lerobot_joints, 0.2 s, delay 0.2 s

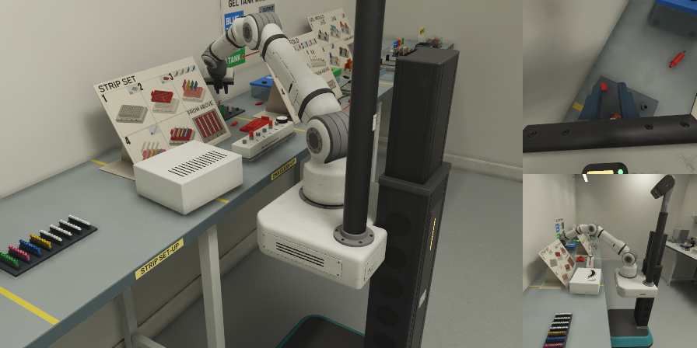R joints 25 54 62 -40 33 -119, 768 -421 935, 36 -56 -75, -85 -53 0, 22. Torso joints 458. Base. Camera -444 1002 1463, 53 -73 -43, -82 -58 -2
{"j1.pos": 25.2, "j2.pos": 53.9, "j3.pos": 62.5, "j4.pos": -40.4, "j5.pos": 33.2, "j6.pos": -119.0, "grip.pos": 20, "t1.pos": 458.2, "forward.pos": 0.0, "left.pos": 0.0, "turn_left.pos": 0.0}

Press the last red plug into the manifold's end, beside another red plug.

{"j1.pos": 24.8, "j2.pos": 57.7, "j3.pos": 56.4, "j4.pos": -39.0, "j5.pos": 35.0, "j6.pos": -120.8, "grip.pos": 20, "t1.pos": 458.3, "forward.pos": 0.1, "left.pos": 0.0, "turn_left.pos": 0.0}
